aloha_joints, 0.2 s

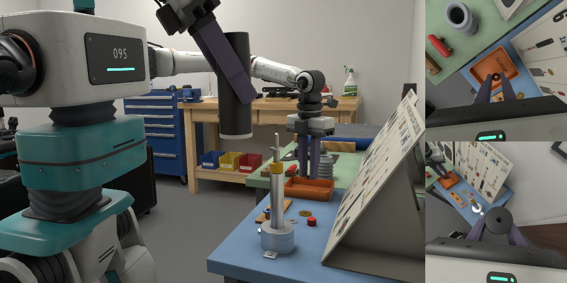R joints 137 51 -109 123 -75 67 -139, 443 -135 1132, 43 25 -87, 50 -86 0, 49. L joints 91 54 -103 86 -89 77 -92, 506 343 863, -1 1 -100, 83 -56 -1, 25. Torso joints 367. Base. Camera 580 -641 1167, -34 92 -20, 94 33 -4
[1.581, 0.938, -1.806, 1.501, -1.551, 1.352, -1.602, 0.19, 2.387, 0.887, -1.903, 2.139, -1.315, 1.172, -2.433, 0.39, 0.367, 0.000, 0.000, 0.000]

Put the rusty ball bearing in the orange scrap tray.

[1.568, 0.935, -1.809, 1.498, -1.561, 1.337, -1.585, 0.00, 2.389, 0.888, -1.901, 2.140, -1.313, 1.174, -2.432, 0.31, 0.367, 0.000, 0.000, 0.000]
